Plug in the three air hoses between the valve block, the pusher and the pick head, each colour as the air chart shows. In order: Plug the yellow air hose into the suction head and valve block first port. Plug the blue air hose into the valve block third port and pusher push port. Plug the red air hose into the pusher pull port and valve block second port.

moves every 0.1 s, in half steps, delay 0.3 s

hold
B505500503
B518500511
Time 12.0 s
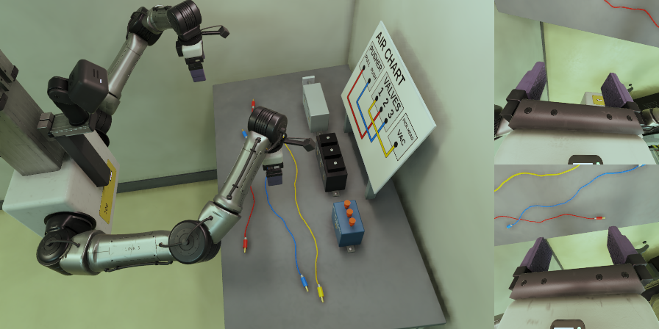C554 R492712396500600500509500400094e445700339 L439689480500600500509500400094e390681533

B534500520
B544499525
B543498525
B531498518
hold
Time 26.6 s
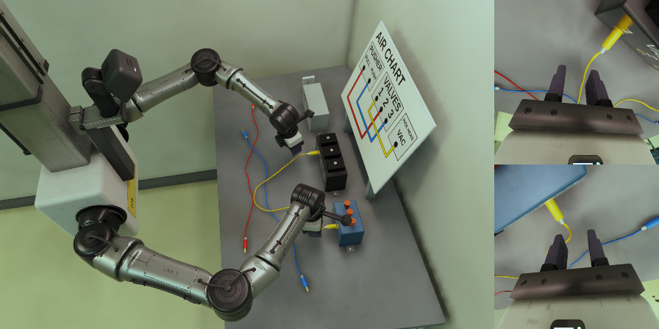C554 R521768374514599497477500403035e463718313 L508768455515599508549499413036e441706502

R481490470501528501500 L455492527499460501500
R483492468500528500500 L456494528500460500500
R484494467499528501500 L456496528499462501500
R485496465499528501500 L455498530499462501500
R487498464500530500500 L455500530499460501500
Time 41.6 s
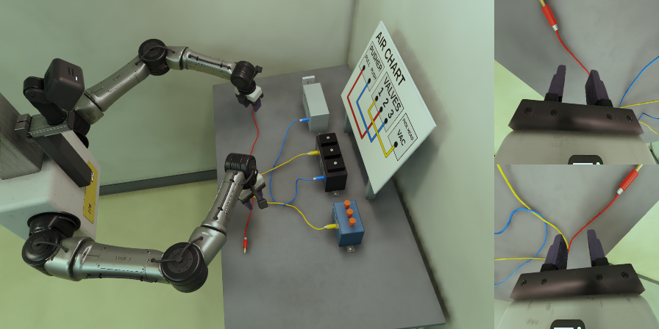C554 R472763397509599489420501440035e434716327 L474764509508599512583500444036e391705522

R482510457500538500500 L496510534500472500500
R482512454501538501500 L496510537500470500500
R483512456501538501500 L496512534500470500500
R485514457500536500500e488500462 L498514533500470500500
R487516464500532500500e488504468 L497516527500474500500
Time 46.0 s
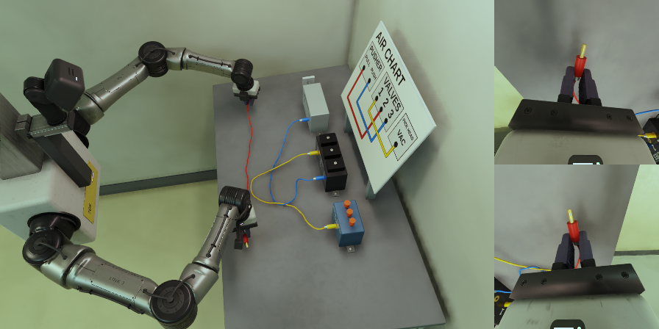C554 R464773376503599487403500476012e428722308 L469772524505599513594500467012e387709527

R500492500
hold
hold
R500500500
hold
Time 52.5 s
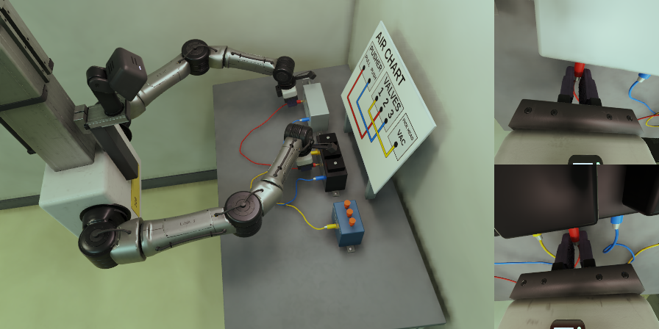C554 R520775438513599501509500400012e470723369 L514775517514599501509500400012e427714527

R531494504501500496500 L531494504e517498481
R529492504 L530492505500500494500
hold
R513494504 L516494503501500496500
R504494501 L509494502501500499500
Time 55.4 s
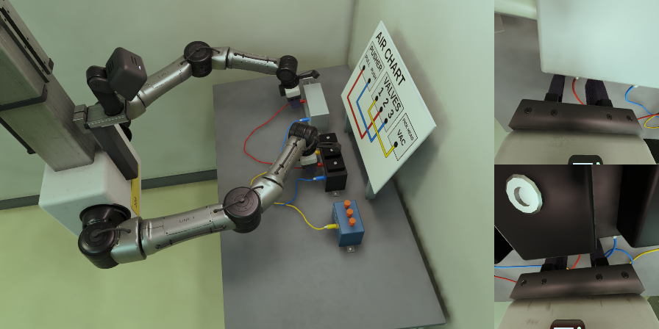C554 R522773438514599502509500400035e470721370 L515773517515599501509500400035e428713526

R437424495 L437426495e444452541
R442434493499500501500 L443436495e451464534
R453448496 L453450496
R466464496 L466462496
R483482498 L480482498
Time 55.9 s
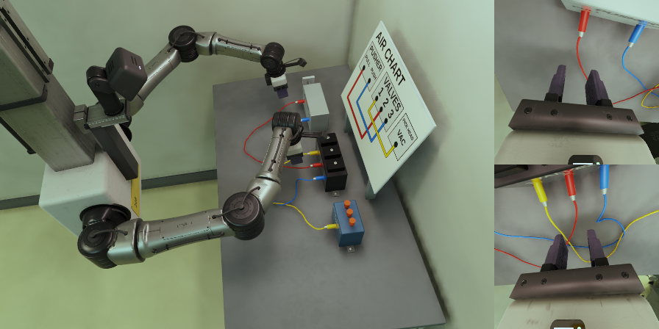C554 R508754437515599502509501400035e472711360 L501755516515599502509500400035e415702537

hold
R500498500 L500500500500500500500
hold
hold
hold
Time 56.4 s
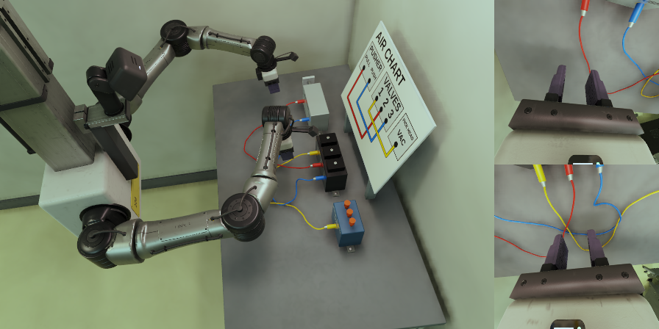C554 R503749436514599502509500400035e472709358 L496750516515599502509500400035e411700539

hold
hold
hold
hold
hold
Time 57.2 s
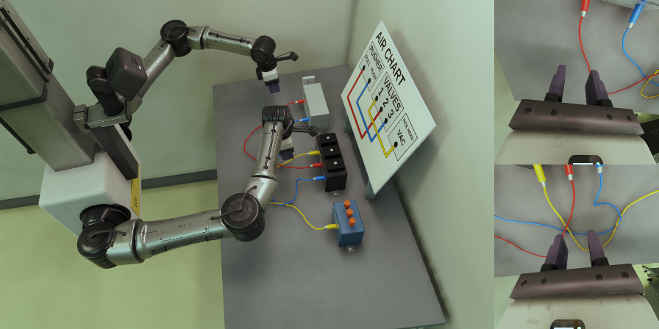C554 R503749436514599501509500400035e472709358 L496750516515599502509500400035e411700539

done
